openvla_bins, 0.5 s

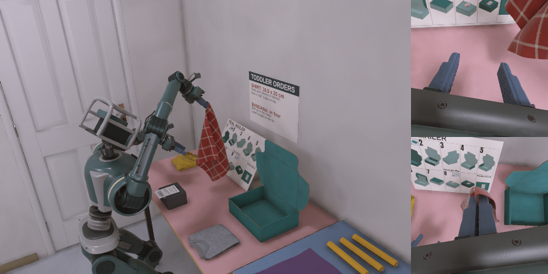R 4 -155 1706, 67 54 51, 60 1 -80, 2. L -121 75 1896, 82 48 33, 13 39 -91, 55. Base. Camera 1055, -8 -91 -41

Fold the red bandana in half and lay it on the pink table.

129 133 119 76 95 111 1 125 129 130 129 149 135 127 128 128 128
